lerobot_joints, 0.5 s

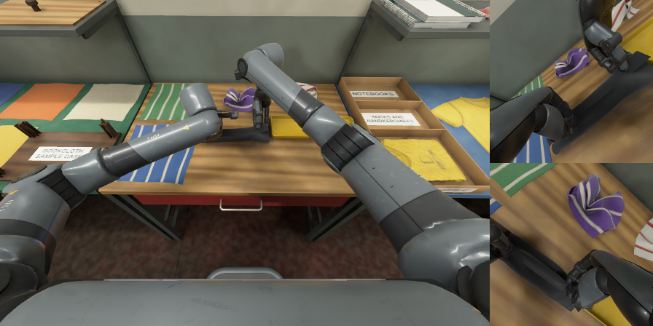R joints 65 14 -39 54 55 -104 40, 620 -49 826, -69 0 -73, 73 1 -69, 0, tips 18 45 120, 24 57 124, 6 56 123, -13 54 121. L joints 45 45 -54 109 34 -81 65, 592 98 815, -10 0 -100, -100 0 10, 0, tips 16 -45 122, 24 -53 125, 6 -51 125, -13 -48 121. Torso joints 561. Base. Head 0 55. Camera 122 0 1305, 57 0 -82, 0 -100 0
{"right_j1.pos": 65.2, "right_j2.pos": 14.0, "right_j3.pos": -39.5, "right_j4.pos": 53.9, "right_j5.pos": 55.0, "right_j6.pos": -103.7, "right_j7.pos": 39.5, "right_grip.pos": 0, "right_thumb_x.pos": 17.5, "right_thumb_y.pos": 44.5, "right_thumb_z.pos": 120.1, "right_index_x.pos": 24.5, "right_index_y.pos": 57.4, "right_index_z.pos": 123.8, "right_middle_x.pos": 5.6, "right_middle_y.pos": 56.3, "right_middle_z.pos": 122.8, "right_ring_x.pos": -13.2, "right_ring_y.pos": 54.2, "right_ring_z.pos": 121.0, "left_j1.pos": 44.9, "left_j2.pos": 45.2, "left_j3.pos": -54.0, "left_j4.pos": 109.3, "left_j5.pos": 34.4, "left_j6.pos": -80.8, "left_j7.pos": 64.8, "left_grip.pos": 0, "left_thumb_x.pos": 15.9, "left_thumb_y.pos": -45.5, "left_thumb_z.pos": 122.4, "left_index_x.pos": 24.0, "left_index_y.pos": -52.7, "left_index_z.pos": 125.0, "left_middle_x.pos": 5.6, "left_middle_y.pos": -50.6, "left_middle_z.pos": 124.6, "left_ring_x.pos": -12.6, "left_ring_y.pos": -47.7, "left_ring_z.pos": 121.1, "t1.pos": 560.6, "forward.pos": 0.0, "left.pos": 0.0, "turn_left.pos": 0.0, "pan.pos": -0.1, "tilt.pos": 55.0}

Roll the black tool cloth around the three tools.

{"right_j1.pos": 65.3, "right_j2.pos": 14.0, "right_j3.pos": -39.5, "right_j4.pos": 53.8, "right_j5.pos": 55.0, "right_j6.pos": -103.7, "right_j7.pos": 39.5, "right_grip.pos": 0, "right_thumb_x.pos": 18.9, "right_thumb_y.pos": 53.5, "right_thumb_z.pos": 116.2, "right_index_x.pos": 23.5, "right_index_y.pos": 48.9, "right_index_z.pos": 120.6, "right_middle_x.pos": 5.6, "right_middle_y.pos": 54.3, "right_middle_z.pos": 122.0, "right_ring_x.pos": -13.4, "right_ring_y.pos": 54.1, "right_ring_z.pos": 121.1, "left_j1.pos": 46.4, "left_j2.pos": 43.8, "left_j3.pos": -54.0, "left_j4.pos": 105.6, "left_j5.pos": 35.0, "left_j6.pos": -79.6, "left_j7.pos": 63.2, "left_grip.pos": 0, "left_thumb_x.pos": 18.3, "left_thumb_y.pos": -60.8, "left_thumb_z.pos": 115.2, "left_index_x.pos": 23.0, "left_index_y.pos": -39.8, "left_index_z.pos": 119.7, "left_middle_x.pos": 5.6, "left_middle_y.pos": -44.6, "left_middle_z.pos": 121.4, "left_ring_x.pos": -13.0, "left_ring_y.pos": -47.6, "left_ring_z.pos": 121.2, "t1.pos": 560.6, "forward.pos": -0.1, "left.pos": 0.0, "turn_left.pos": 0.0, "pan.pos": 0.0, "tilt.pos": 55.0}
